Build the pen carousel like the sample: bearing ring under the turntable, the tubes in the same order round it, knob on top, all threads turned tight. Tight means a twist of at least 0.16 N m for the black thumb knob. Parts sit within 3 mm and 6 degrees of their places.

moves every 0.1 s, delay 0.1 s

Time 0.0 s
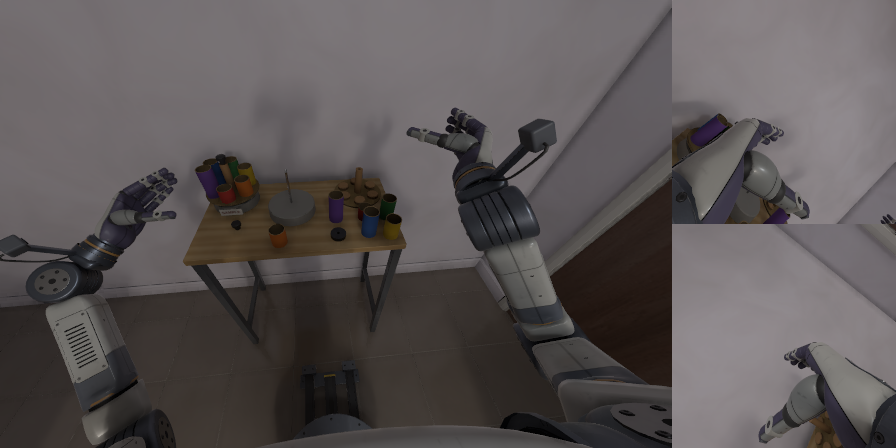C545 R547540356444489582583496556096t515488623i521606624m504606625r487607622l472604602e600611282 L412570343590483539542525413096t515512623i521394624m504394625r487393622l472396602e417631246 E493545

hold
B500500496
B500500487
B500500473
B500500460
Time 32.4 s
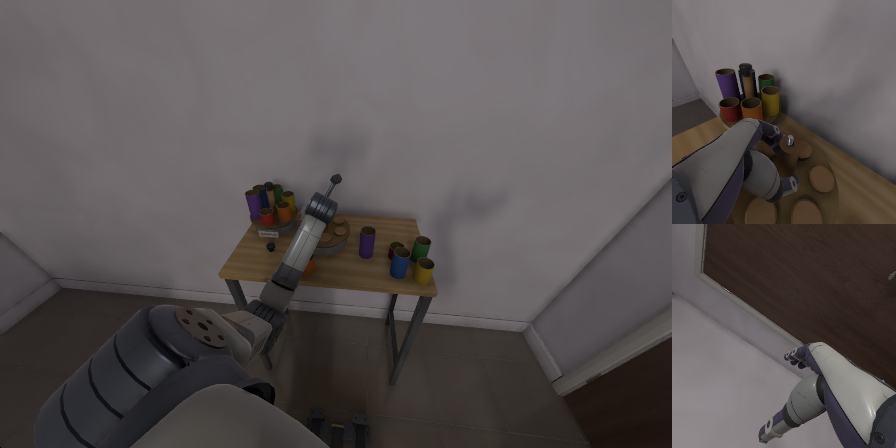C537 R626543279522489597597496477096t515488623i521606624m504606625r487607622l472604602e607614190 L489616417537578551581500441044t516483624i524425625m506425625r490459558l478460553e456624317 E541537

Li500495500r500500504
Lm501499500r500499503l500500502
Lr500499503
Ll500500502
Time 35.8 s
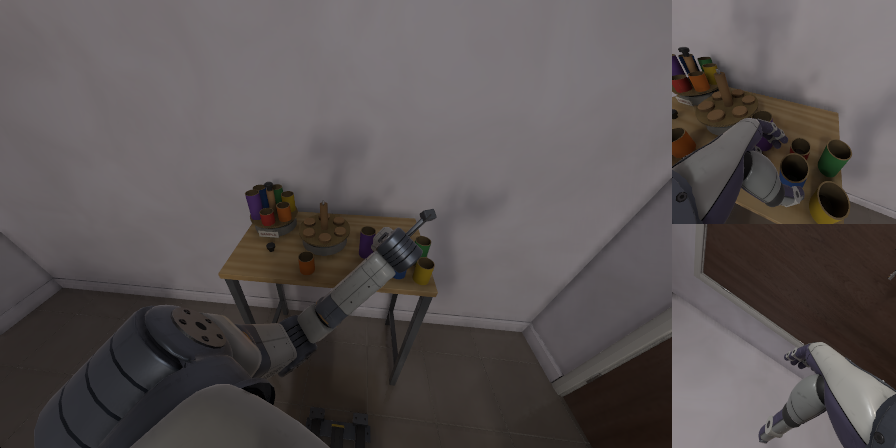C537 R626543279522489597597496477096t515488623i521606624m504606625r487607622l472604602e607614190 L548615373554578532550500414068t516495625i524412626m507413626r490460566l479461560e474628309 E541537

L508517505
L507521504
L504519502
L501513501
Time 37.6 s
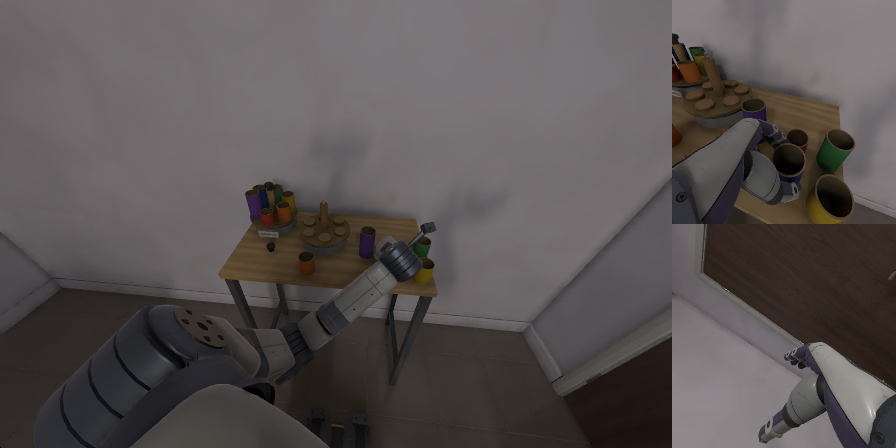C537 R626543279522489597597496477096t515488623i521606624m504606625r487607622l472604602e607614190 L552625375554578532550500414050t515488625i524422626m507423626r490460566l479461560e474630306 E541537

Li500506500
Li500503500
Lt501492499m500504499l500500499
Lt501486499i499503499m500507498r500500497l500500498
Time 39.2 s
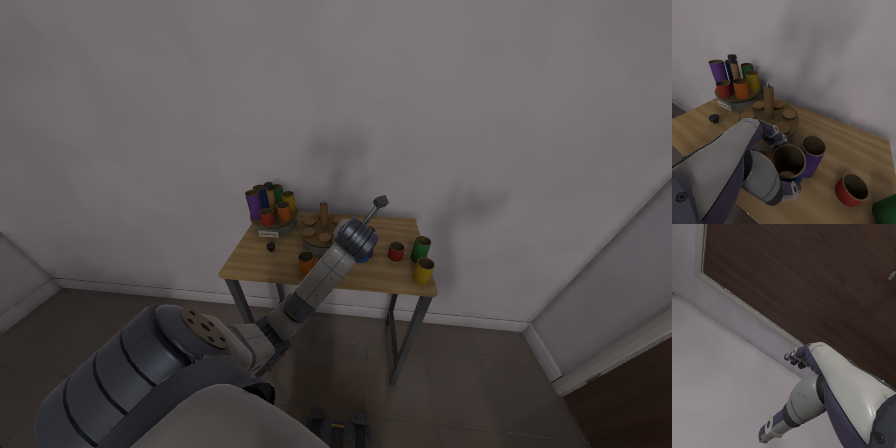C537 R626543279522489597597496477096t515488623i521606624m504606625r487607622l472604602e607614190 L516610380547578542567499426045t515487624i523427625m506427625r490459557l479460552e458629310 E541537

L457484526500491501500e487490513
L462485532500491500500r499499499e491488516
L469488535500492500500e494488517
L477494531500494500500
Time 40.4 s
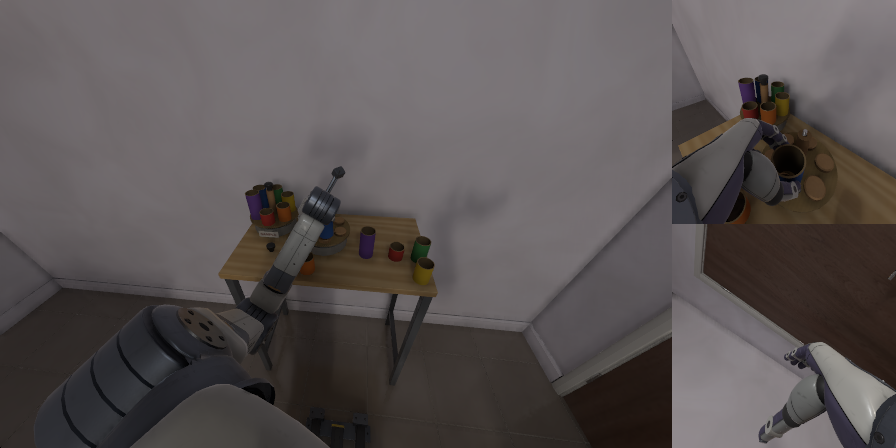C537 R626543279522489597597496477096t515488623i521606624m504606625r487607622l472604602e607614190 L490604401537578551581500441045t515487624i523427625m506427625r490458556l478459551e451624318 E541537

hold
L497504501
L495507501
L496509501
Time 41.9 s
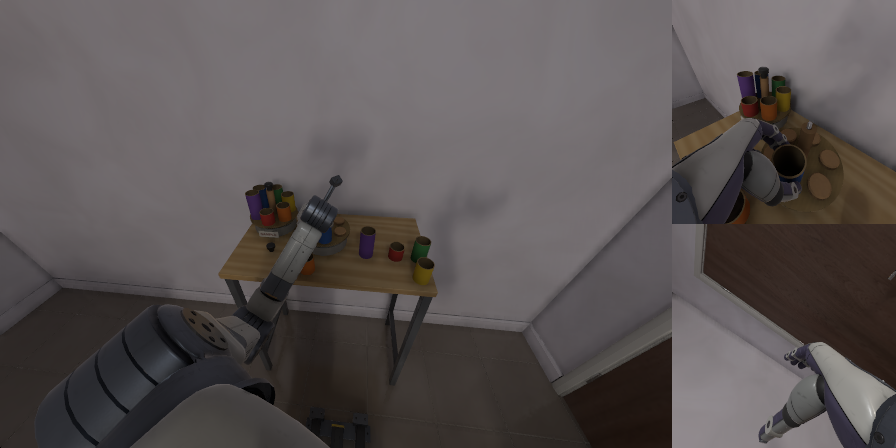C537 R626543279522489597597496477096t515488623i521606624m504606625r487607622l472604602e607614190 L489610401537578551581500441047t515488624i524427625m506426625r490458556l478459551e449626314 E541537

Lt500509500i500487500m500486500r500501502l500501502
Lt500509500i500488500m500487500r501503503l500501504
Lt500503500r500501506l500501503
Lr500501504l501501505
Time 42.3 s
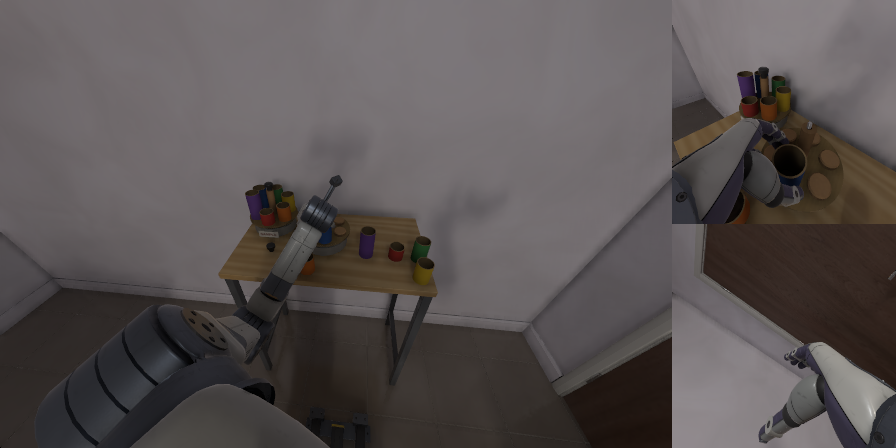C537 R626543279522489597597496477096t515488623i521606624m504606625r487607622l472604602e607614190 L489610401537578551581500441066t515496625i524415625m506414626r490459558l478459553e449626314 E541537

Lt500497500
L500499500r500500502l501501504
L500495500r500500502l500500502
L500487500r500500502
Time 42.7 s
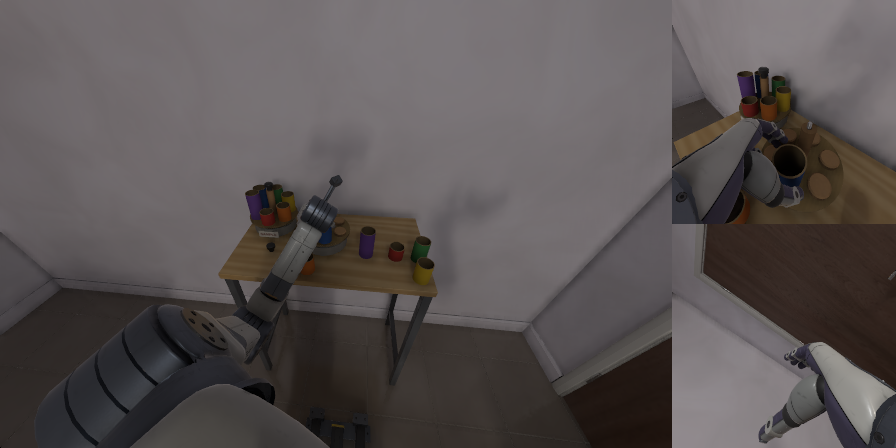C537 R626543279522489597597496477096t515488623i521606624m504606625r487607622l472604602e607614190 L489610401537578551581500441068t515494625i524412625m506412626r490460562l479461558e449626314 E541537

L506478500500501500500r500500502l500500501e505491515
L517471498500503500500r500500502e511487520
L530476496500507500500m500501500
L542489495500510500500
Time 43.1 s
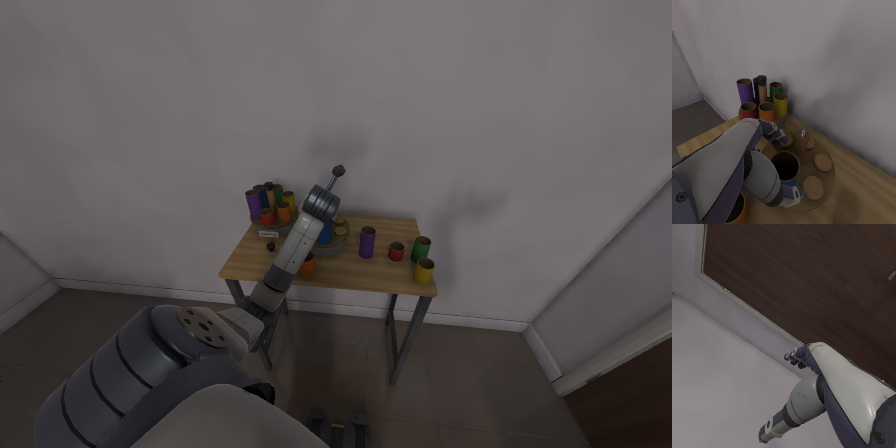C537 R626543279522489597597496477096t515488623i521606624m504606625r487607622l472604602e607614190 L492601401538578550580500440067t515494625i524412625m506412626r490460565l478461560e452622320 E541537

L549500495500511499500
L550506495500511499500
L550510494501512499500e519501498
L551510494501512499500e518500498
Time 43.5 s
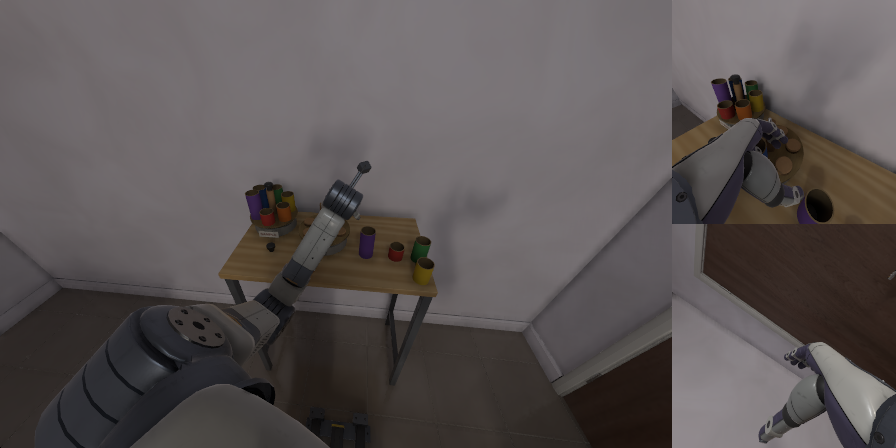C537 R626543279522489597597496477096t515488623i521606624m504606625r487607622l472604602e607614190 L512599398545578543570500428067t515494625i524412625m506412626r490460566l478461560e462621322 E541537

L550510494500511499500e520500498
L550510494500511499500e521499498
L551510494501512500500e520499498
L551509494501512500500e521497499
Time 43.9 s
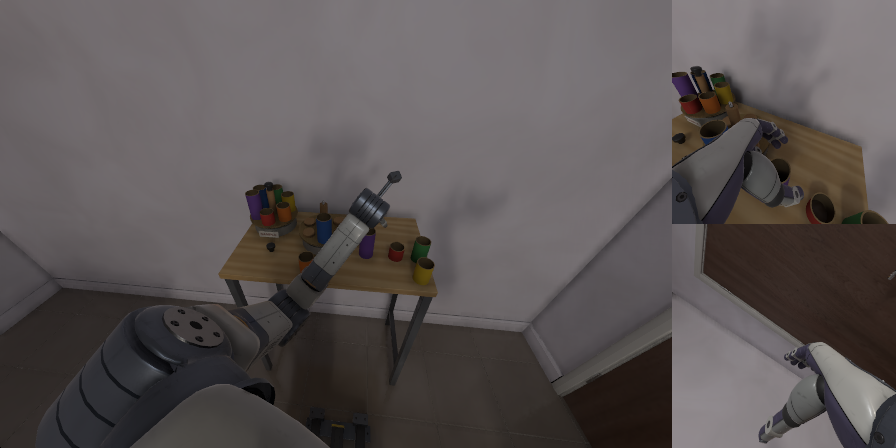C537 R626543279522489597597496477096t515488623i521606624m504606625r487607622l472604602e607614190 L534604395553577535556499417067t515494625i524412625m506412626r490460566l478461560e471621321 E541537

L550510494500511499500e521497499
L550511494500511499500
L546515495500511499500
L541518496501510499500e513497497
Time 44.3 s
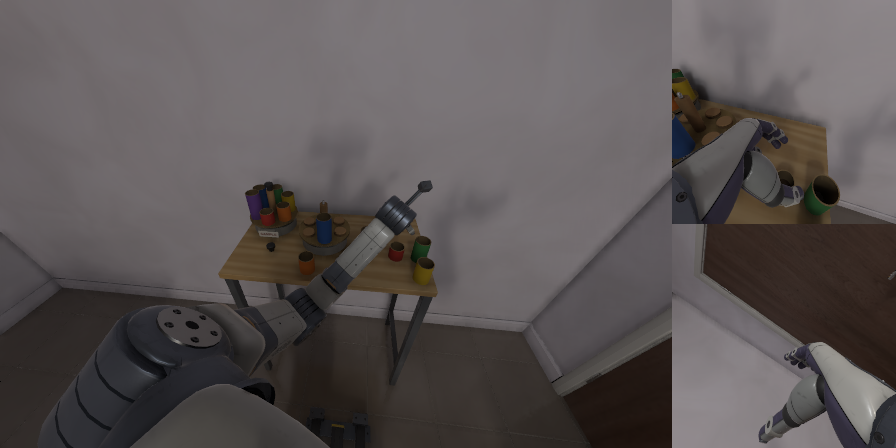C537 R626543279522489597597496477096t515488623i521606624m504606625r487607622l472604602e607614190 L557608392558577526541500409067t515494625i524412625m506412626r490460566l478461560e480619321 E541537

L530520497501507499500e504498500
L514519498e498501500
L503514500
L499507500
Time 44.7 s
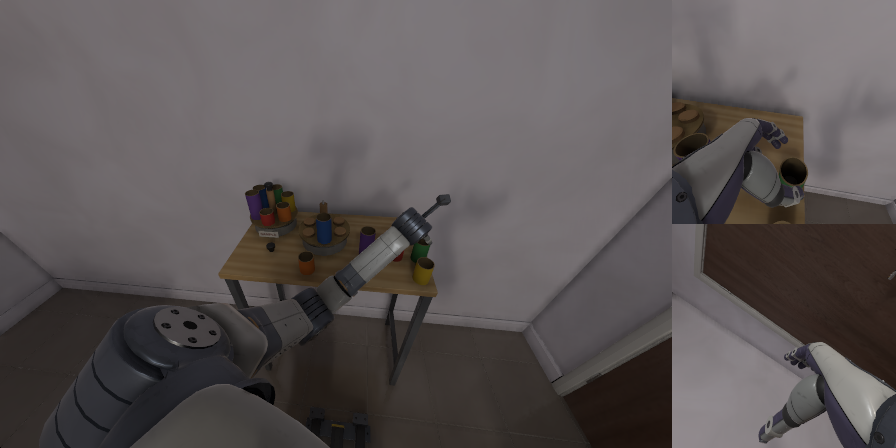C537 R626543279522489597597496477096t515488623i521606624m504606625r487607622l472604602e607614190 L570616391562576521531500405067t515494625i524412625m506412626r490460566l478461560e484618320 E541537

hold
hold
hold
hold
L504504501
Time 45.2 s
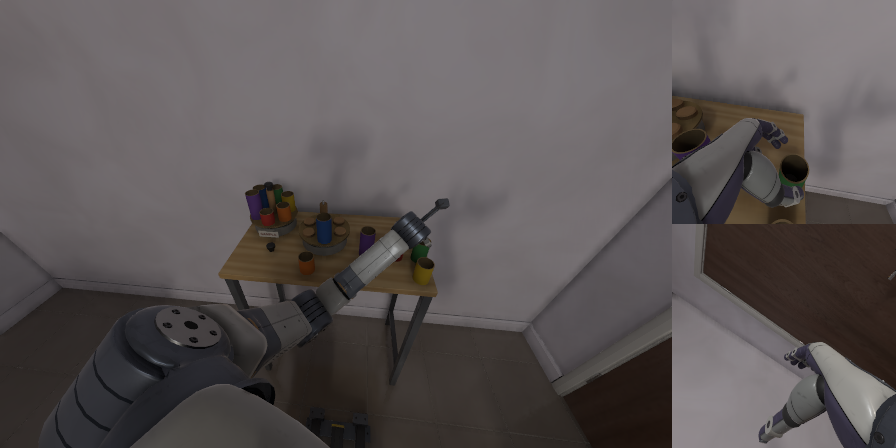C537 R626543279522489597597496477096t515488623i521606624m504606625r487607622l472604602e607614190 L570618391562576521532500405067t515494625i524412625m506412626r490460566l478461560e483619320 E541537

L508509502
L509516503e500497503
L507520503500501500500e494497506
L503519502e494499504
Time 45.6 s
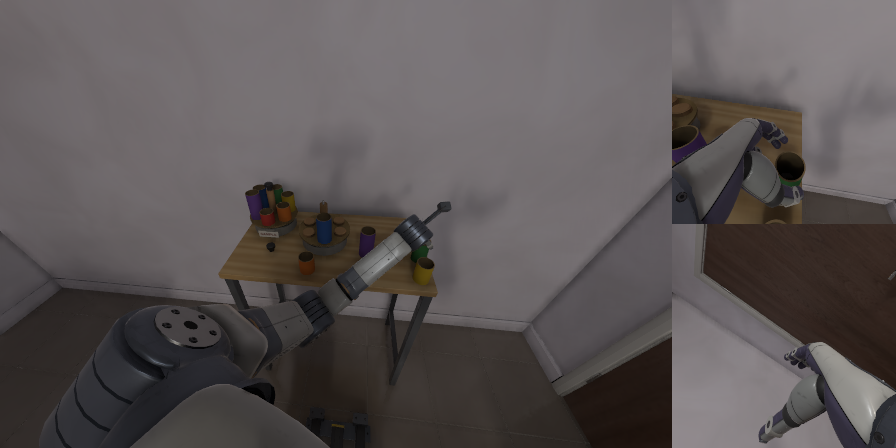C537 R626543279522489597597496477096t515488623i521606624m504606625r487607622l472604602e607614190 L573622391562576521532500405067t515494625i524412625m506412626r490460566l478461560e484619320 E541537

L501514500
L500507500
hold
hold
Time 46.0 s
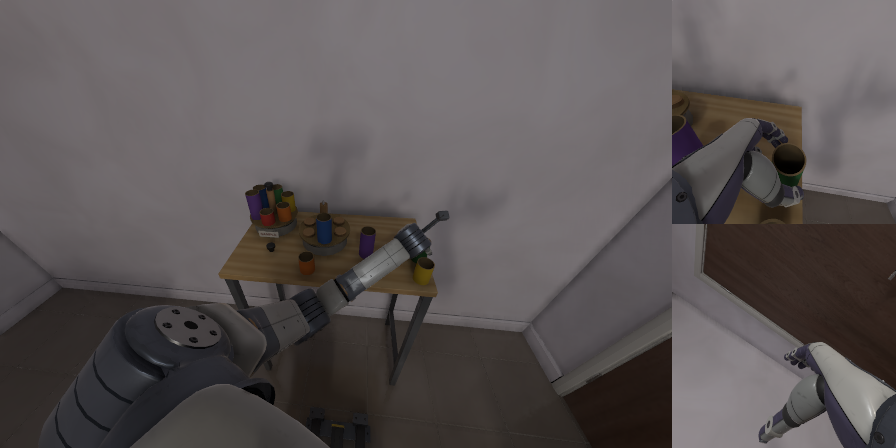C537 R626543279522489597597496477096t515488623i521606624m504606625r487607622l472604602e607614190 L574628392562576520531500405067t515494625i524412625m506412626r490460566l478461560e482619320 E541537

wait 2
Lt500496500i500506500m500505500
hold
Lt500496500i500505500m500505500
Lt500496500i500505500m500505500
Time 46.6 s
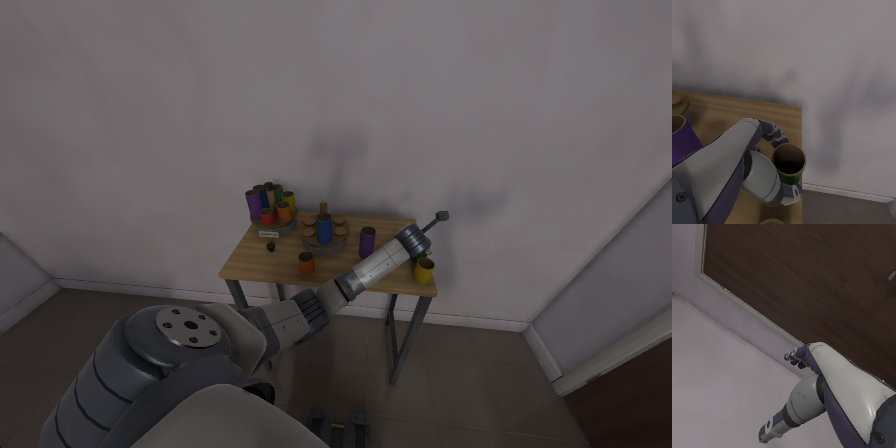C537 R626543279522489597597496477096t515488623i521606624m504606625r487607622l472604602e607614190 L574628392562576520531500405059t515491625i524418625m506417626r490460566l478461560e482619320 E541537

Lt500496500i500505500m500505500
Lt500496500i500505500m500505500
Lt500496500i500505500m500505500
Lt500496500i500505500m500506500
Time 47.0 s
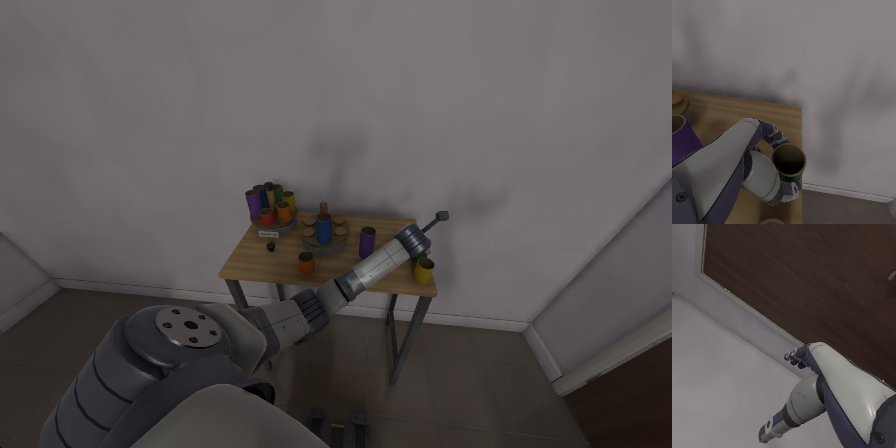C537 R626543279522489597597496477096t515488623i521606624m504606625r487607622l472604602e607614190 L574628392562576520531500405049t515487625i524423625m506423626r490460566l478461560e482619320 E541537

Lt500499500i500501500m500501500
Lt500493499i500502500m500502499r500500499l501500499
Lt501487498i499504499m500504498r500500497l501500497
Lt501484498i499506499m500507498
L500495500t501486498i499507499r500500497l501500497
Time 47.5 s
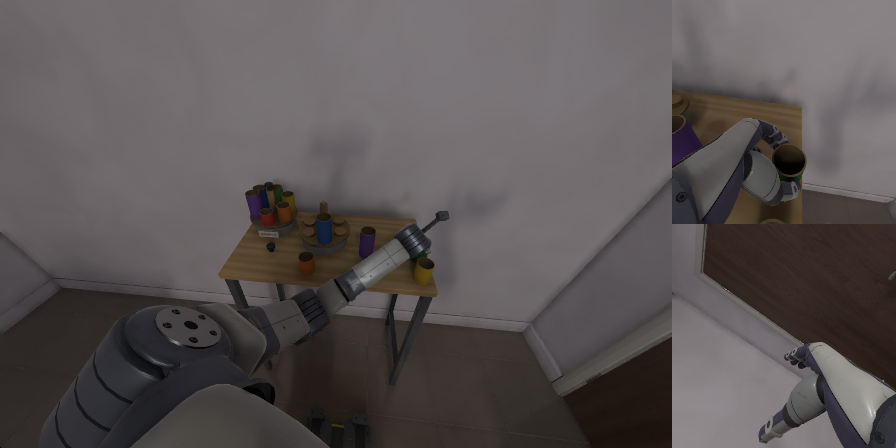C537 R626543279522489597597496477096t515488623i521606624m504606625r487607622l472604602e607614190 L574628392562576520531500405047t515486624i524424625m506424625r490460564l479461559e482619320 E541537

L500486500t501485498i500509499m500509498r500500497l501500497
L498473500
L493461501r500500497l500500498
L483456503
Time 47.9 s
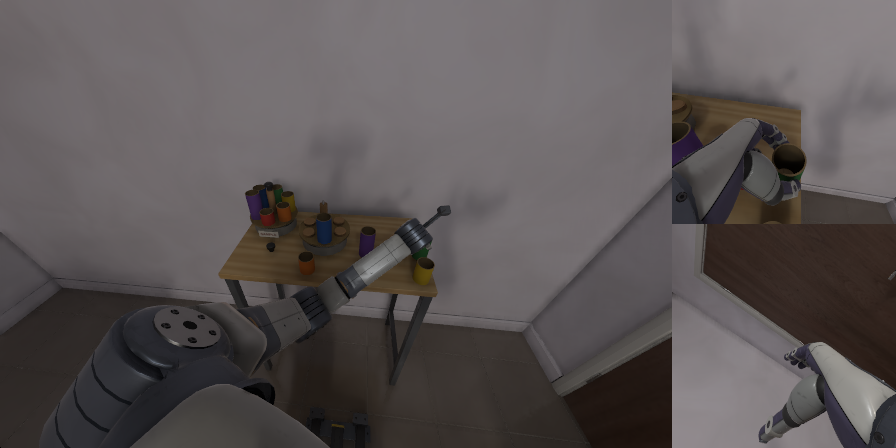C537 R626543279522489597597496477096t515488623i521606624m504606625r487607622l472604602e607614190 L573622392562576520531500405045t515485624i524425625m506425625r490460561l479461555e483617321 E541537

L471457505r500499497l500500498e487489516
L461465506
L454471508
L451478509m500507498r499499499l500499499
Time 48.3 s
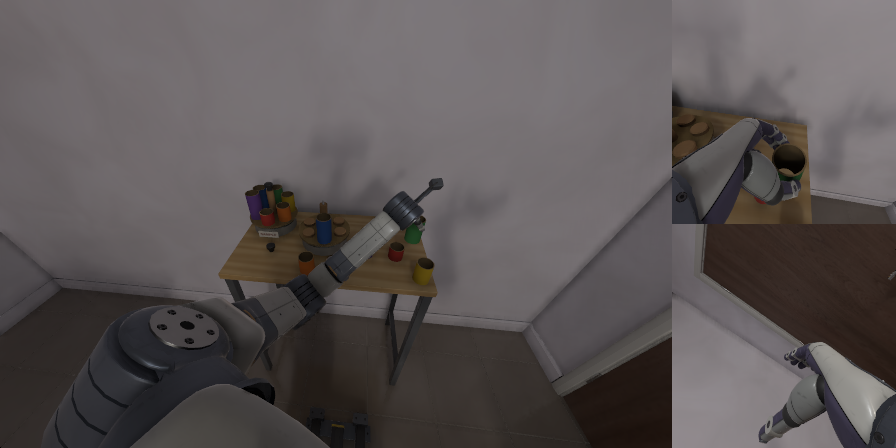C537 R626543279522489597597496477096t515488623i521606624m504606625r487607622l472604602e607614190 L562604394562576520531500405045t515485624i524425625m506425625r490460558l479461553e478614327 E541537

L449480509
L449480508
L449480508r500498499l500499499e466493508
L449479509e465491507
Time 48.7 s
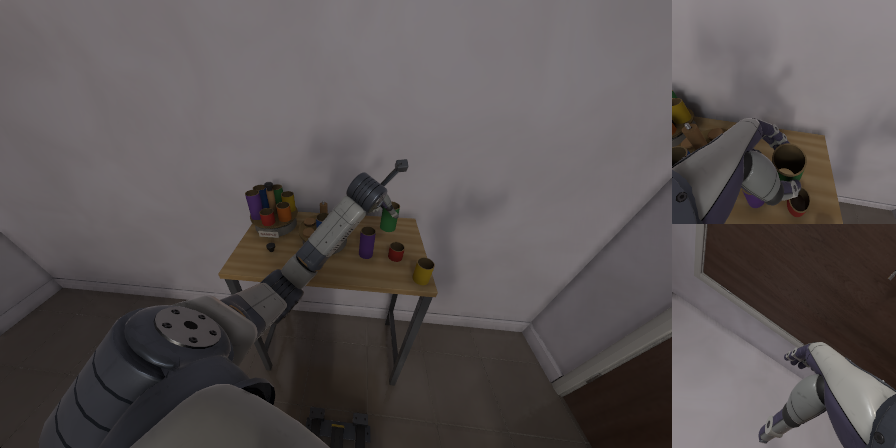C537 R626543279522489597597496477096t515488623i521606624m504606625r487607622l472604602e607614190 L540595397562576520531500405045t515485624i524425625m507425625r490459557l478460552e464613330 E541537

L448480509
L448480509
L449480508
L449479509499499501500
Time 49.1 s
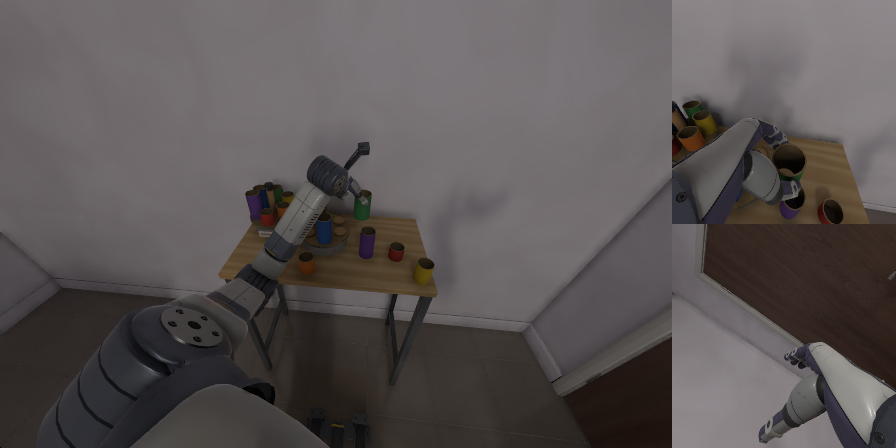C537 R626543279522489597597496477096t515488623i521606624m504606625r487607622l472604602e607614190 L518586401562576520531500405045t515485624i524425625m507425625r490457556l478459551e449610332 E541537

L449480509
L449481509
L448482508
L449492508
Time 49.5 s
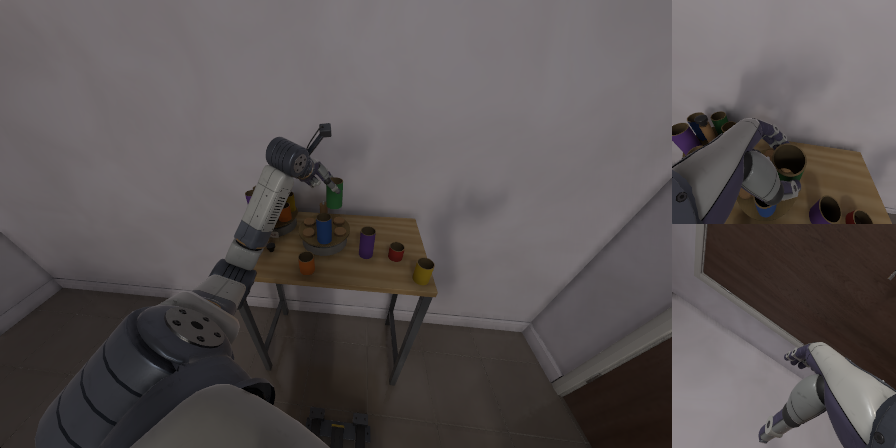C537 R626543279522489597597496477096t515488623i521606624m504606625r487607622l472604602e607614189 L496577405561576520531499405045t515485624i524425625m507425625r490457556l478459551e437605333 E541537

L455511507
L466529506
L482545504
L494552501
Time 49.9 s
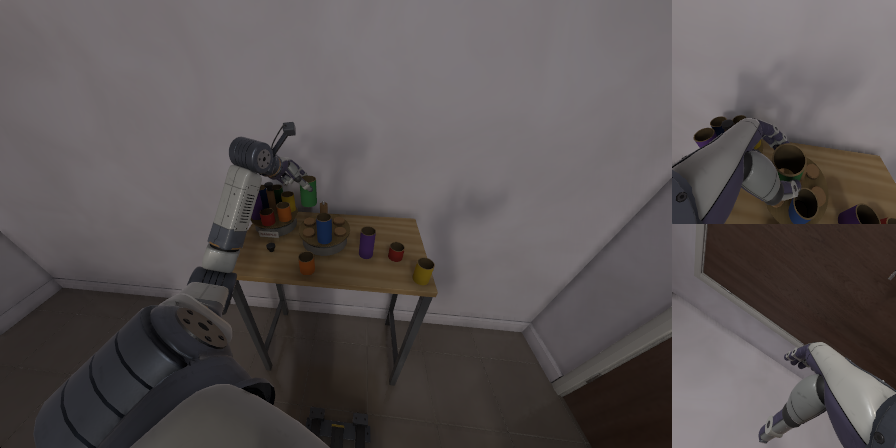C537 R626543279522489597597496477096t515488623i521606624m504606625r487607622l472604602e607614190 L476581408561576520531499405045t515485624i524425625m507425625r490457556l478459551e429607327 E541537

L499552500
L500542500
L500531499
L500517500
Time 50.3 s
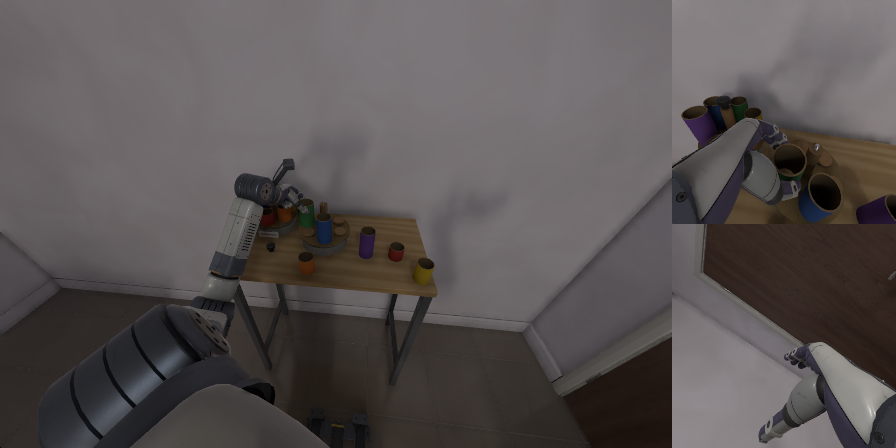C537 R626543279522489597597496477096t515488623i521606624m504606625r487607622l472604602e607614190 L474602408561576520531499405045t515485624i524425625m507425625r490457556l478459551e429618315 E541537

L501507500
hold
L500500500
hold
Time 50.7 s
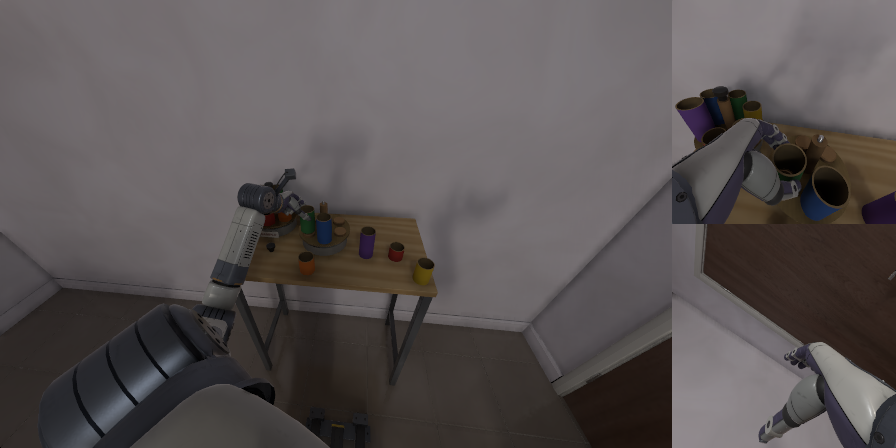C537 R626543279522489597597496477096t515488623i521606624m504606625r487607622l472604602e607614190 L475606408561577520531500405045t515485624i524425625m507425625r490457556l478459551e430620313 E541537

hold
L499504501
L499508502
L500510501t502485498l500499500
L500510500
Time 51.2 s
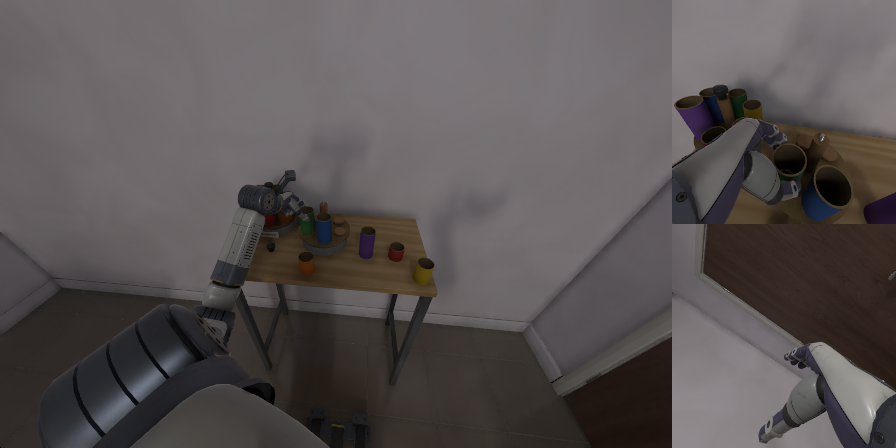C537 R626543279522489597597496477096t515488623i521606624m504606625r487607622l472604602e607614190 L474608409561577520531499405045t515485624i524425625m507425625r490457556l478459551e430621312 E541537

L500510500
L500509500
hold
hold
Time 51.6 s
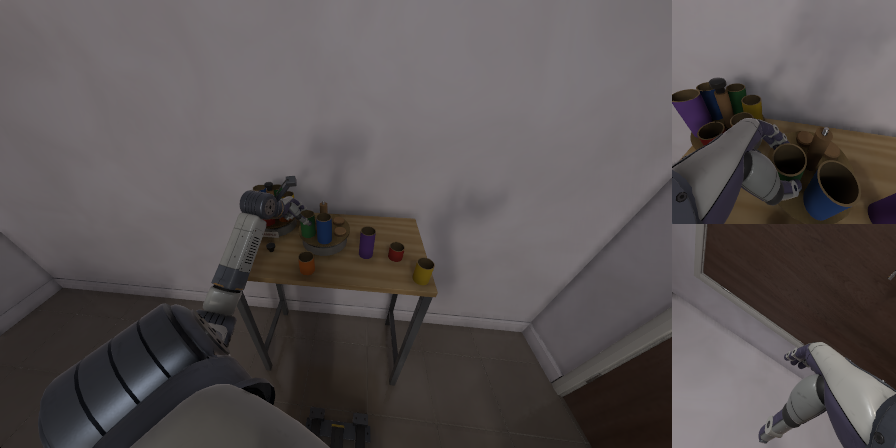C537 R626543279522489597597496477096t515488623i521606624m504606625r487607622l472604602e607614190 L474612409561577520532499405045t516485624i524425625m507425625r490457556l478458551e430622310 E541537

hold
L505500494
L511500488
L517500486
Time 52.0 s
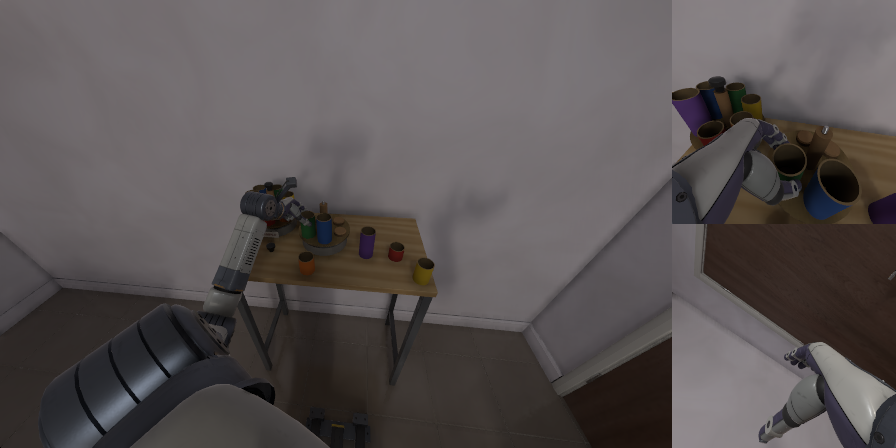C537 R626543279522489597597496477096t515488623i521606624m504606625r487607622l472604602e607614190 L475613408561577520532500405045t516485624i524425625m507425625r490457556l478458551e430623310 E541537

L520500486e504505495
L520500489500497500500e507505497
L519501492500493500500
L518500495500488500500
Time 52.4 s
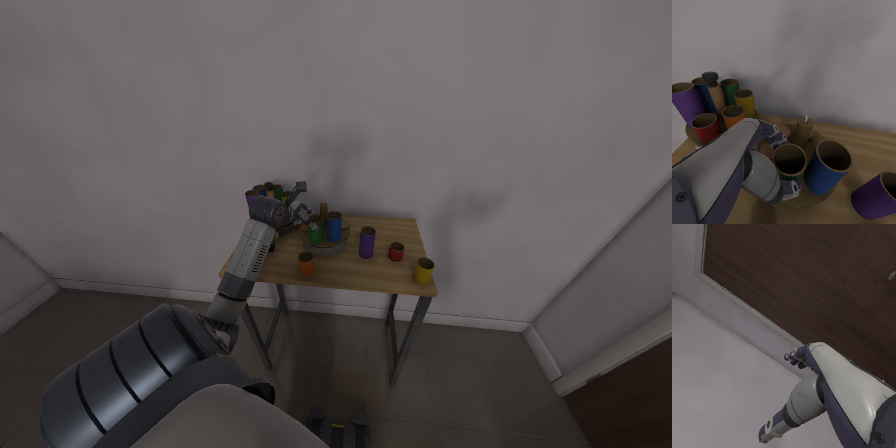C537 R626543279522489597597496477096t515488623i521606624m504606625r487607622l472604602e607614190 L483613402561577521533500406045t516485624i524425625m507425625r490457556l478458551e433625308 E541537

L516500497500485500500
L515500498500483500500
L514500499500482500500
L513500501500482500500
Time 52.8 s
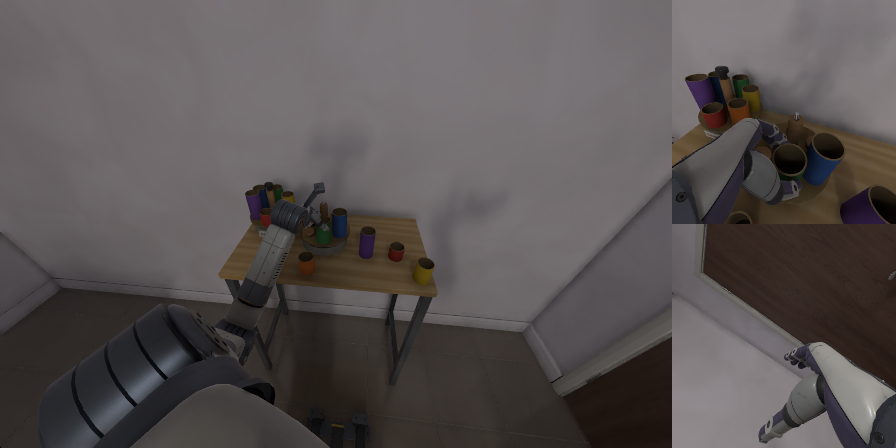C537 R626543279522489597597496477096t515488623i521606624m504606625r487607622l472604602e607614190 L489613401555576534552500415045t516485624i524425625m507425625r490457556l478458551e442628307 E541537

L513500502500482500500
L513500503500483500500
L512500503500485500500
L509500502500488500500
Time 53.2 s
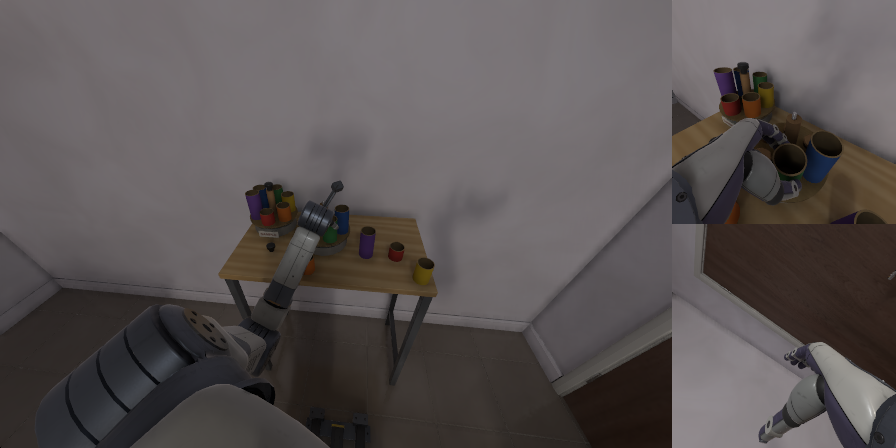C537 R626543279522489597597496477096t515488623i521606624m504606625r487607622l472604602e607614190 L495613402544576547573500432045t516485624i524425625m507425625r490457556l478458551e455629309 E541537

L506500501500492500500
hold
hold
L500500500500500500500
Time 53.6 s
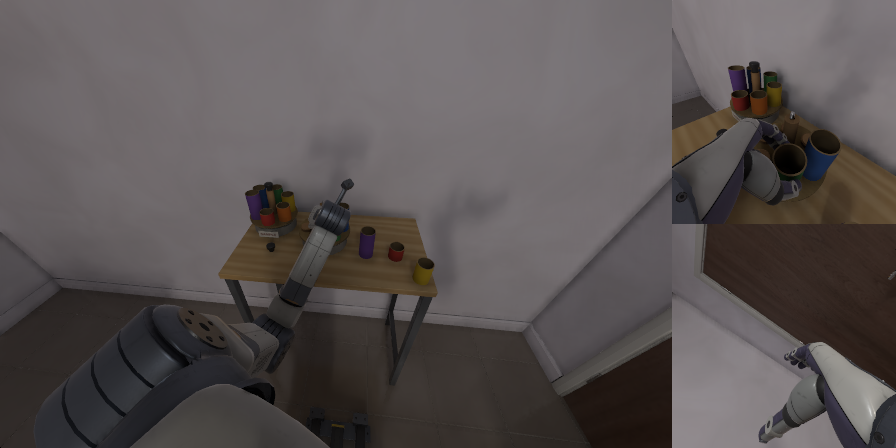C537 R626543279522489597597496477096t515488623i521606624m504606625r487607622l472604602e607614190 L497612403538576552581500441045t516485624i524425625m507425625r490457556l478458551e462629310 E541537

hold
L500500500t500488499i499506499m500505499
Lt500496500i500502500m500502500
Lt500501500i500499500m500499500
Lt500503500i500497500m500497500
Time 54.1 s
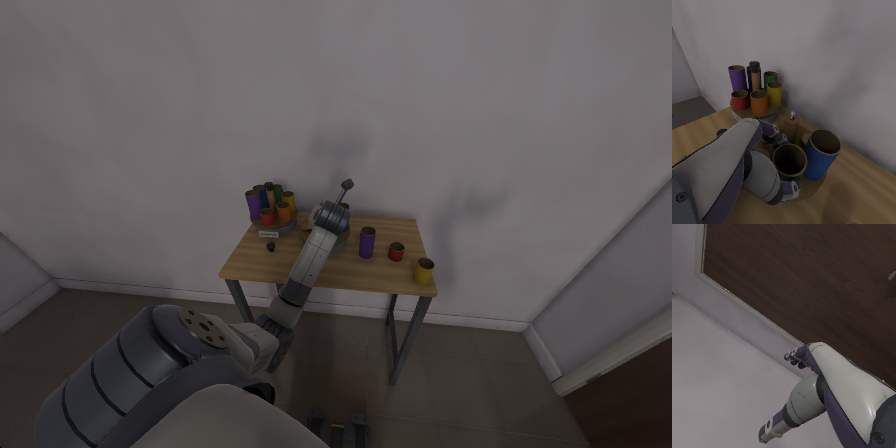C537 R626543279522489597597496477096t515488623i521606624m504606625r487607622l472604602e607614190 L497612403538576552581500441047t516486625i524425626m507425626r490457556l478458551e462629310 E541537

Lt500504500i500495500m500495500
Lt500510500i500487500m500488500r500502504l501502502
Lt500506500i500490500m500490500r500501504l500501503
Lr500502507l500501504
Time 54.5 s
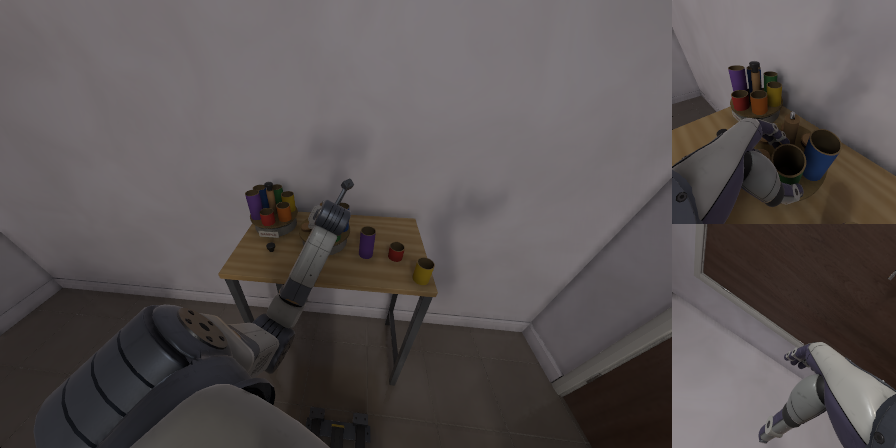C537 R626543279522489597597496477096t515488623i521606624m504606625r487607622l472604602e607614190 L497612403538576552581500441064t516494625i524415626m507415626r490458558l478459552e462629310 E541537

Ll500501503
L500499500r500500503l501502504
L500498500r500500502e498498503
L500491500r500500502l501501503e499496507
